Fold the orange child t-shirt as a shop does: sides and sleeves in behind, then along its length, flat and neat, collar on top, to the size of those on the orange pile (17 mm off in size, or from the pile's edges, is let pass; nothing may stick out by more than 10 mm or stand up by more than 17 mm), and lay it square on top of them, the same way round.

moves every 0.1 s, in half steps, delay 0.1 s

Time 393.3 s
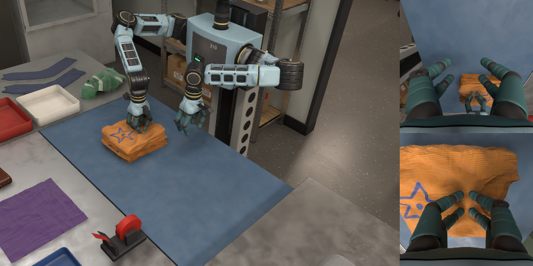C537 R453735560500600500569500573007t518488631i519512631m481512631r481489631e432654629 L504706526497600503431500428048t519532631i519468631m481468631r481532631e582645522

R497492499t500500501m500501500e506492494
R498480501e505486497
R498470501e503484501
R499464503i500501500
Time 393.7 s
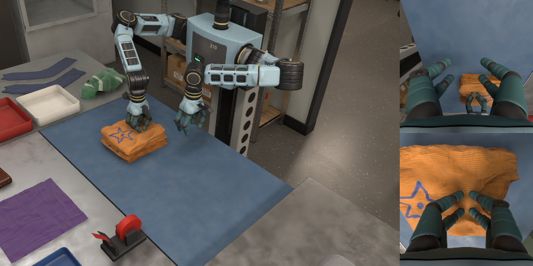C537 R453733559500600500569500573007t518489632i519512631m481512631r481489631e432653629 L504706526497600503431500428048t519532631i519468631m481468631r481532631e582645522

R498466504500500500500i500499500m500499500
R494462506t500500499
R490454506
R486448509
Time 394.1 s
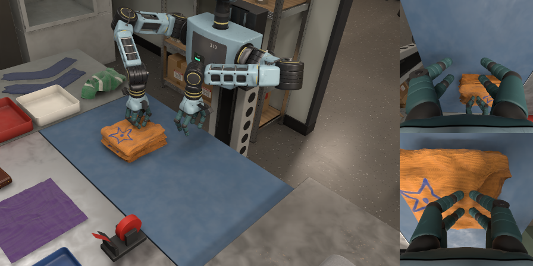C537 R452728559500600500569500573008t518489632i519512631m481512631r481489631e432650630 L504706526497600503431500428048t519532631i519468631m481468631r481532631e582645522

R481448512t500499500i500501500m500501500r500499501
R475450516
R467454519t500498500m500502499r500498500
R456458521m500501500
